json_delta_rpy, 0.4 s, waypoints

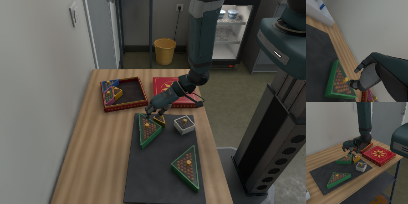R 550 96 946, 34 -9 -94, 89 36 29, 14, tips 15 26 124, 15 68 126, 6 43 74. Base. Camera 604 692 1564, -6 -74 -67, -100 7 2

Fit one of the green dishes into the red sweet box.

{"arm": {"position": {"x": -78.9, "y": 126.9, "z": -8.6}, "rotation": {"roll": 3.0, "pitch": 11.8, "yaw": 12.1}, "thumb": {"thumb_x": -0.2, "thumb_y": 0.0, "thumb_z": -0.1}, "index": {"index_x": -0.1, "index_y": 0.3, "index_z": 0.0}, "middle": {"middle_x": 0.0, "middle_y": 0.1, "middle_z": 0.2}}, "base": {"forward": -0.1, "left": 0.0, "turn_left": 0.0}}
